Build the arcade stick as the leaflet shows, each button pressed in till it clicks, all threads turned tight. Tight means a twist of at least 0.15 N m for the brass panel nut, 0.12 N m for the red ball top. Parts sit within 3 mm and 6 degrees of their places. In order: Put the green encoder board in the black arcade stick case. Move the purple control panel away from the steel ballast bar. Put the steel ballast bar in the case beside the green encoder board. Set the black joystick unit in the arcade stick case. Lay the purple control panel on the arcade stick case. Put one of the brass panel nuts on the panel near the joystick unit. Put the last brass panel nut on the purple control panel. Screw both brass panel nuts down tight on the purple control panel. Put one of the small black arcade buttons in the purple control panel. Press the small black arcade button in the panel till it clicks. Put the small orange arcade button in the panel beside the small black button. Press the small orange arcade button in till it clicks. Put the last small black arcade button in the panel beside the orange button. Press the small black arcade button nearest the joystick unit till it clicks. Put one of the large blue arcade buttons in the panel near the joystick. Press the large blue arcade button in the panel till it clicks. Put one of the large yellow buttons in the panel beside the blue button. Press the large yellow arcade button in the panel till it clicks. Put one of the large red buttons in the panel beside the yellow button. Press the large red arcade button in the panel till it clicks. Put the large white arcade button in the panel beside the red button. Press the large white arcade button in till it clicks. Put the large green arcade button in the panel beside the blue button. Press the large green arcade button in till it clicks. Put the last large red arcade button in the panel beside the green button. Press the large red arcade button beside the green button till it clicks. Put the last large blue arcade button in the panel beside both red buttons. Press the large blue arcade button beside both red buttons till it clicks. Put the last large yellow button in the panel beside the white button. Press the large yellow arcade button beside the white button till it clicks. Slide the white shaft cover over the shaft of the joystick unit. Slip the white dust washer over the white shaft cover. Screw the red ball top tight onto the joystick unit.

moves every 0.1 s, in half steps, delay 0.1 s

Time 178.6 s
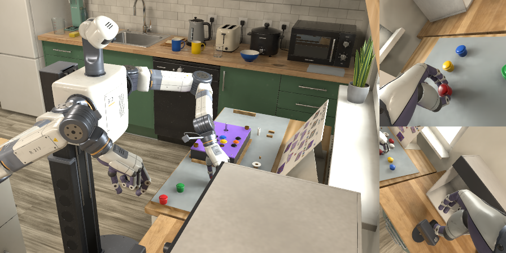C527 R464647444500600500600500504035t515522624i523572626m506572625r490541566l479539560e370639451 L530714556500600500443500582022t515471624i524434625m506434625r490460561l479460555e516652659

L509414544500498500500r500499497l500500498
L514434574e478458571
L519462601500496500500e465468591
L522482613500496500500r499499499l500499499
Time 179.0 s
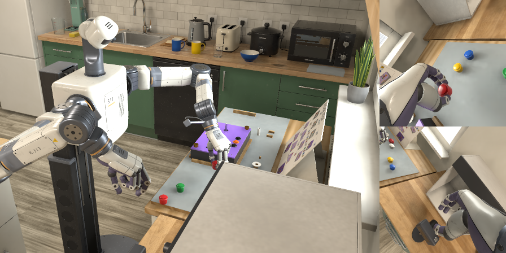C527 R464647443500600500600500504035t515522624i523572626m506572625r490541566l479539560e370639451 L531700564500600500442500582022t515471624i524434625m506434625r491459557l479460552e514644667

L522492617500496500500
L522494615500496500500
L522494615r500498499l500499499
L522494613502496500500
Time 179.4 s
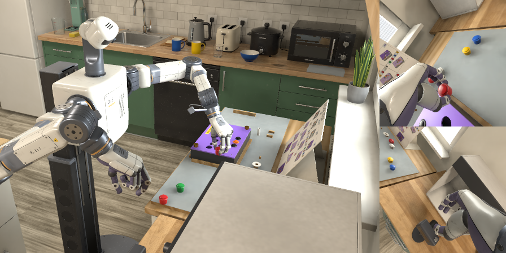C527 R464647444500600500600500505035t515522624i523572626m506572625r490541566l479539560e370640451 L535697586501600500440501580022t515471624i524434625m506434625r490459557l479459551e504642687

L519498601e438492568
L517504582500496502500
L512512554
L505522526
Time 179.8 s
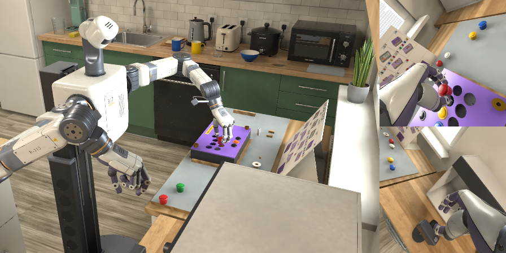C527 R464647444500600500600500505035t515522624i523572626m506572625r490541566l479539560e370639451 L539696606501600500438500579022t515471624i524434625m506434625r490457556l478459551e491641701

L502530506502500500500
L502532500
L500526498
hold
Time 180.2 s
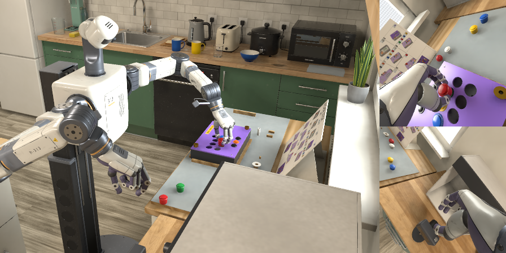C527 R464647443500600500600500504035t515522624i523572626m506572625r490541566l479539560e370639451 L540701609500600500438500578022t515471624i524434625m506434625r490457556l478459551e490643702

hold
hold
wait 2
L500500500t501491498i499505499m500504499
L500502500t500499500i500501500m500501500
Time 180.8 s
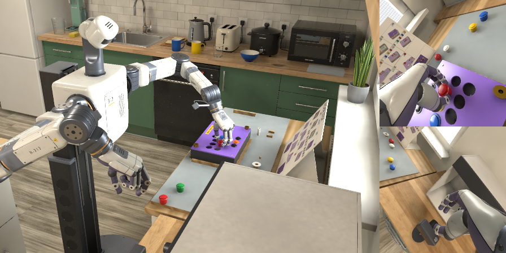C527 R464647444500600500600500505035t515522624i523572626m506572625r490541566l479539560e370639451 L540703609500600500438500578022t515471624i524435625m506434625r490457556l478459551e490643702

Lt500502500i500498500m500498500
Lt500504500i500496500m500496500
Lt500506500i500493500m500493500r500501502l500501501
L500496500t500506500i500494500m500494500r500503503l501502505
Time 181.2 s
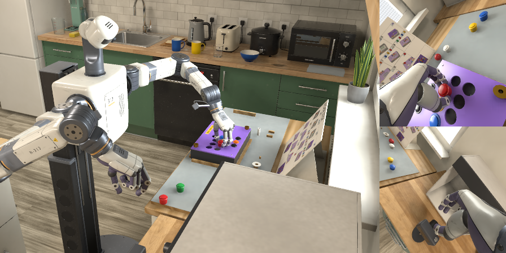C527 R464647444500600500600500505035t515522624i523572626m506572625r490541566l479539560e370639451 L540703609500600500438500578027t515474624i524432625m506432625r490457556l478459551e490643702

L500482500496500498500r500501505l500501504
L502468498494500494500r500501503l500501503
L510466490490500490500r500499504l500501504
L517474479486500488500r500500504l501501504
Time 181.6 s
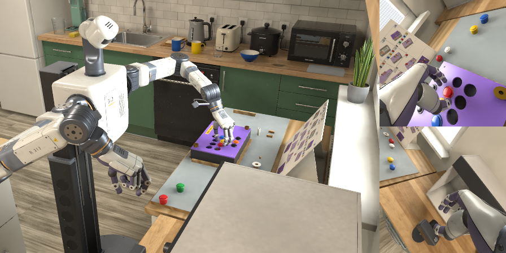C527 R464647444500600500600500505035t515522624i523572626m506572625r490541566l479539560e370639451 L540700609501600498438502578038t515480624i524427625m506426625r490459560l478460555e489643703

L521496475486500490500l501500504
L517516477490500492500r500500502
L512534486r500500502
L506538494498500498500r500501501
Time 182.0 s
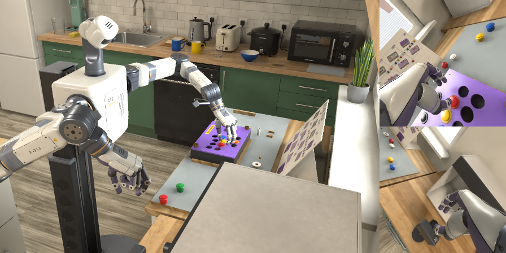C527 R464647444500600500600500504035t515522624i523572626m506572625r490541566l479539560e370639451 L543699605508599490438513578039t515480624i524426625m506426625r490459564l479461559e490644703

L502540498r500501501
L500548500
L504550500t501499501
Lt503500502
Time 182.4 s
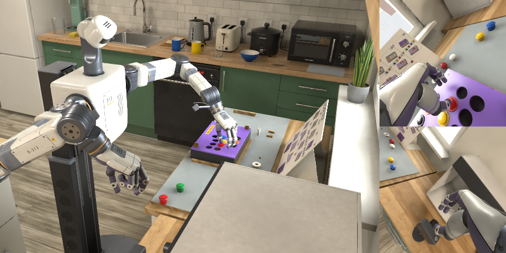C527 R462646444500600499600500505035t515522624i523572626m506572625r490541566l479539560e370639451 L544701603509599489438514578039t513480623i524426625m506426625r490460566l479461560e491645701

hold
L506548502t504500502
Lt505499502
L508538496498498500500t505502502i499497500m500497500
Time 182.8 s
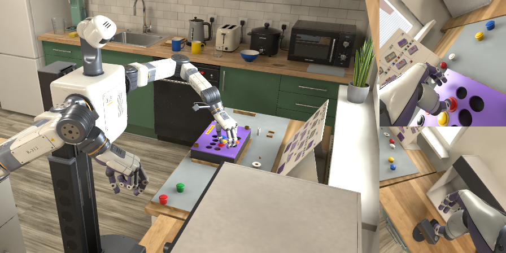C527 R462647444500600500600500505035t515522624i523572626m506572625r490541566l479539560e370639451 L544701603509599491438513578039t512480623i524426625m506426625r490460566l479461560e491645701

L512522486498494500500t506503502e510502492
L523510457498486502500t507504502m500498500
L534504421500476504500t508501502
L541500391502468506500t509495501
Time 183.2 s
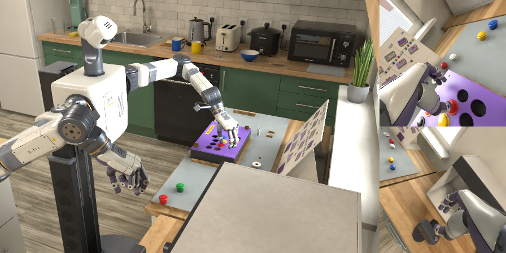C527 R463647444500600499600500505035t515522624i523572626m506572625r490541566l479539560e370639451 L545701601508599492435511576050t511489625i523424625m506424625r490460566l479461560e494644698

L546494379504464504500t501496499
L544492381506462506500t497498499e578500367
L542494383506462506500t496499499e568498356
L541506393504466506500e552496364
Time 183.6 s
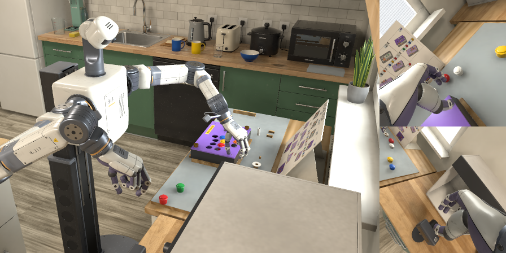C527 R464647443500600500600500504035t515522624i523572626m506572625r490541566l479539560e370639451 L552701582505600496422506562045t519483625i523424625m506424625r490460566l479461560e510646676

L533524411504472506500e533508389
L522538443502482504500
L509546474
L504540496
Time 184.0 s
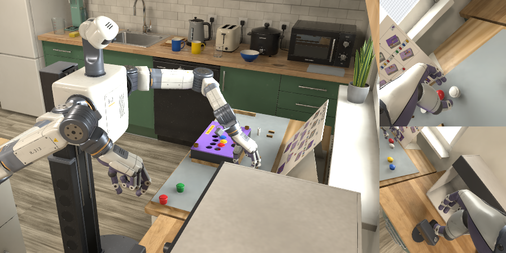C527 R464647443500600500600500504035t515522624i523572626m506572625r490541566l479539560e370639451 L560704561500600500410500543044t516483625i523424625m506424625r490460566l479461560e517647654

L500524502
hold
hold
hold
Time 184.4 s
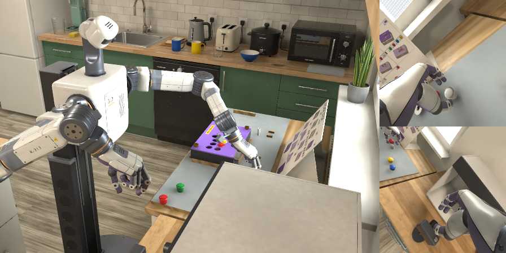C527 R464647444500600500600500505035t515522624i523572626m506572625r490541566l479539560e370639451 L560709561500600500410500543044t516483625i523424625m506424625r490460566l479461560e517650652

L500514502
L500528502
L500540502
L500534500
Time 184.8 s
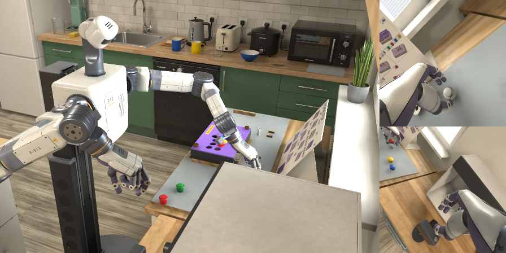C527 R463647444500600500600500504035t515522624i523572626m506572625r490541566l479539560e370639451 L560712561500600500410500543044t516483625i523424625m506424625r490460566l479461560e517652652

L500522500
hold
hold
L500500500
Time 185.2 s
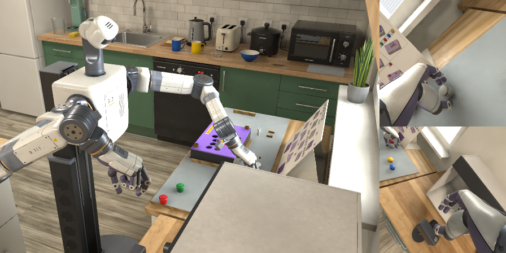C527 R464647444500600500600500504035t515522624i523572626m506572625r490541566l479539560e370639451 L560716561500600500410500543044t516483625i523424625m506424625r490460566l479461560e517654652

hold
Lt499488500i500511500m500512500
L500502500
Lt500487500i500512500m500512500
Lt500497499i500501500m500501500
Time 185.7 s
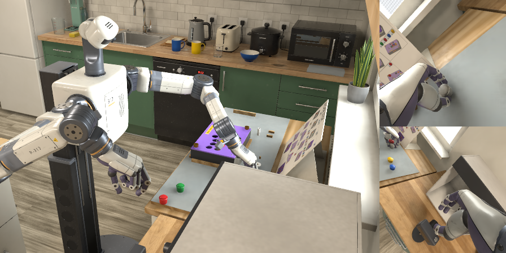C527 R464647444500600500600500504035t515522624i523572626m506572625r490541566l479539560e370639451 L560716561500600500410500543026t515474625i523433625m506433626r490460566l479461560e517654652

Lt501490497i500502499m500503498r500500498l500500498
Lt502483494i499506497m500506496r500500497
Lt502481494i499509497m500509496l501500497
Li499510497m499510496r500500497
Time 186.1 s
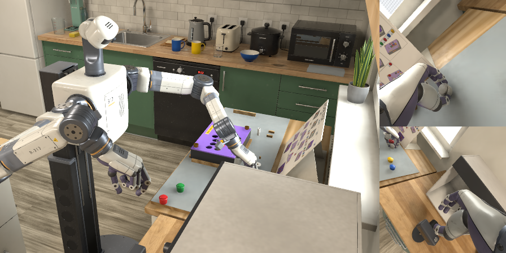C527 R464647444500600500600500505035t515522624i523572626m506572625r490541566l479539560e370639451 L560717561500600500410500543023t516471624i524433625m506433625r490460564l479461558e517654652

L500488500t501483495i499510498r500500497l501499497
L500466500
L496436506500502500500r500500497l500500498e502462514
L489410518500506500500m500509497l500500498e501450526
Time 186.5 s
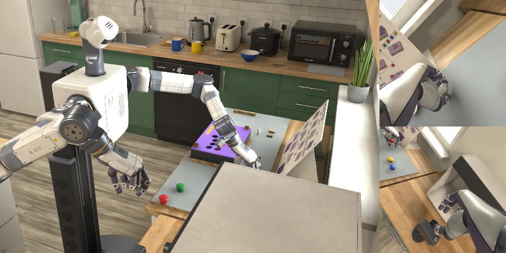C527 R464647444500600500600500505035t515522624i523572626m506572625r490541566l479539560e370639451 L560713561500600500410500543022t515471624i524434625m506434625r490460560l479460555e517653652

L473410543502514500500r500499497l500500498e492446558
L456434571500522500500
L441464596500530500500l500499498
L435484606500534502500r499499499
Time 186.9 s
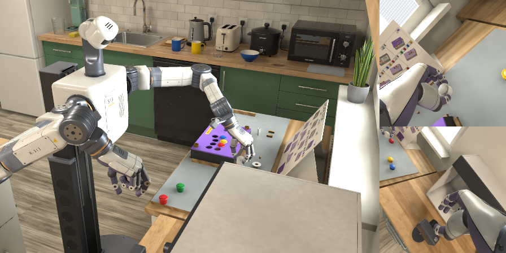C527 R464647443500600500600500504035t515522624i523572626m506572625r490541566l479539560e370640451 L554698571501600500415501552022t515471624i524434625m506434625r491459558l479460553e516644662

L433492608500536502500
L433496606500536502500
L437500598500532500500t500482495r500499499l500499499
L447504584500528500500
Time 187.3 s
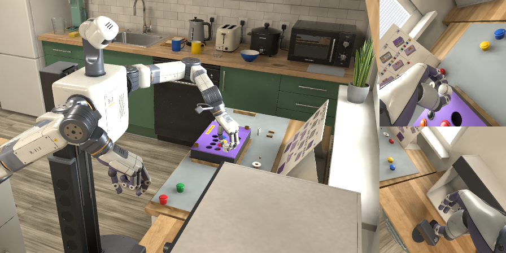C527 R464647444500600500600500505035t515522624i523572626m506572625r490541566l479539560e370640451 L543696589501600500427500568022t515471624i524434625m506434625r490458557l478459551e504643686

L462512561500520502500
L481522533e473500527
L494532510e494502504
L500534500
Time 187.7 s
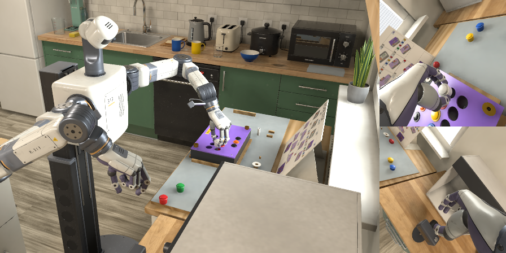C527 R463647444500600500600500504035t515522624i523572626m506572625r490541566l479539560e370639451 L535699602500600500437500578022t514471624i524434625m506434625r490457556l478458551e493644699

L502526498
L500514500
L500504500
hold
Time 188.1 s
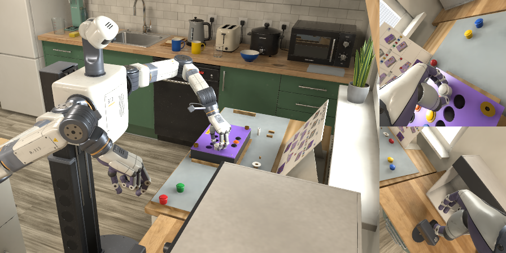C527 R464647444500600500600500504035t515522624i523572626m506572625r490541566l479539560e370639451 L535703602500600500437500578022t514471624i524434625m506434625r490457556l478458551e494644699

hold
hold
Lt502486496i499507498m500507498
L500502500t501495499i500502499m500502499
Lt500501500i500499500m500499500
